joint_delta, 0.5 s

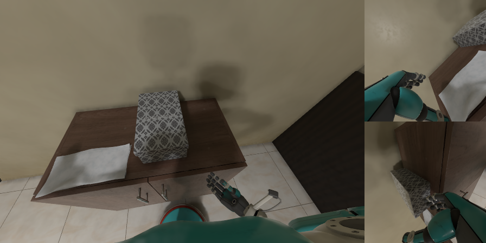R joints 13 74 -100 127 -102 -59 -66, 174 -118 137, 66 61 44, 48 11 -87, 56, tips 10 -2 82, 14 64 83, 2 64 83, -9 64 80, -18 64 70. L joints 133 133 -123 84 125 -54 -64, 208 433 153, 43 -21 -88, -90 0 -44, 63, tips 10 7 81, 14 -69 82, 2 -70 83, -8 -70 80, -18 -68 68. Torso joints 411. Head -9 52. Camera 105 -11 495, 61 -9 -78, -15 -99 0

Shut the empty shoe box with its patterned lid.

done
